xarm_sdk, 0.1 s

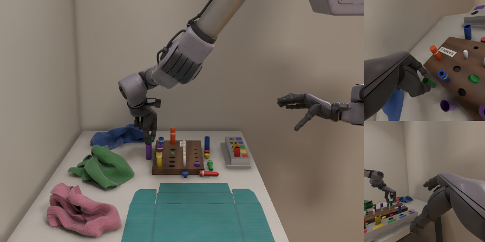R 489 61 131, -6 89 -44, 70 35 62, 96, tips 15 -12 123, 26 105 124, 5 106 125, -16 106 122, -40 102 103. L 475 531 48, 0 0 -100, -96 28 0, 5, tips 14 -31 124, 21 -57 125, 5 -44 71, -11 -40 63, -27 -38 57. Base. Camera -1129 424 533, 97 0 -25, 0 -100 0
right.set_servo_cartesian([488.7, 60.6, 131.5, 125.5, -40.3, 159.1])
right.set_gripper_position(850)
right.move_thumb(15.1, -12.1, 123.1)
right.move_index(25.9, 105.5, 124.4)
right.move_middle(5.0, 106.4, 125.3)
right.move_ring(-16.1, 106.2, 121.7)
right.move_little(-39.7, 102.0, 103.2)
left.set_servo_cartesian([474.5, 530.6, 48.1, 179.9, -0.1, -106.0])
left.set_gripper_position(44)
left.move_thumb(14.2, -30.8, 124.0)
left.move_index(21.4, -57.5, 125.5)
left.move_middle(5.0, -43.9, 71.4)
left.move_ring(-11.4, -40.1, 63.4)
left.move_little(-27.1, -37.7, 56.8)
base.move(0.0, 0.0, 0.0)

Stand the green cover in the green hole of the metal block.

right.set_servo_cartesian([488.5, 60.4, 131.4, 125.5, -40.3, 159.1])
right.move_thumb(15.0, -12.0, 123.1)
right.move_index(25.9, 105.4, 124.4)
right.move_ring(-16.1, 106.2, 121.8)
left.set_servo_cartesian([474.5, 530.6, 58.1, 180.0, -0.1, -106.0])
left.set_gripper_position(0)
left.move_thumb(16.2, -42.8, 121.0)
left.move_index(20.3, -46.5, 121.5)
left.move_middle(5.0, -43.9, 68.4)
left.move_ring(-11.4, -40.1, 60.4)
left.move_little(-27.1, -37.7, 54.8)
